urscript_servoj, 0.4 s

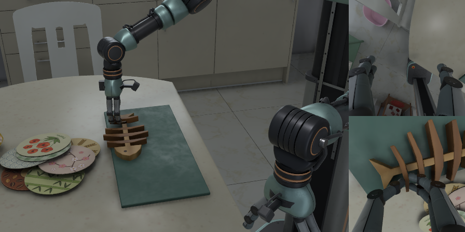R joints -8 41 70 48 -66 -60, 348 -529 49, 3 4 -100, 71 70 5, 3, tips 0 -11 145, 12 10 146, -12 10 146. L joints 24 0 77 0 -101 90, 544 237 182, 0 0 -100, 0 -100 0, 126, tips 0 75 145, 12 -74 147, -12 -74 147. Torso joints 867. Base. Camera 1083 527 773, -60 -63 -49, -72 69 0
servoj([-0.1314, 0.7182, 1.2235, 0.8330, -1.1602, -1.0412]) # right
rq_move(248) # right
set_thumb([0.000, -0.011, 0.145]) # right
set_index([0.012, 0.010, 0.146]) # right
set_middle([-0.012, 0.010, 0.146]) # right
servoj([0.4174, -0.0001, 1.3485, -0.0012, -1.7659, 1.5706]) # left
rq_move(0) # left
set_thumb([0.000, 0.075, 0.145]) # left
set_index([0.012, -0.074, 0.147]) # left
set_middle([-0.012, -0.074, 0.147]) # left
set_torso([0.867])
set_base([0.000, 0.000, 0.0000])

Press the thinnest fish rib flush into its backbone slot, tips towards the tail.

servoj([-0.1056, 0.6913, 1.1726, 0.8133, -1.1433, -1.0703]) # right
rq_move(255) # right
set_thumb([0.000, 0.003, 0.139]) # right
set_index([0.012, -0.001, 0.141]) # right
set_middle([-0.012, 0.000, 0.142]) # right
set_base([0.000, 0.000, 0.0001])
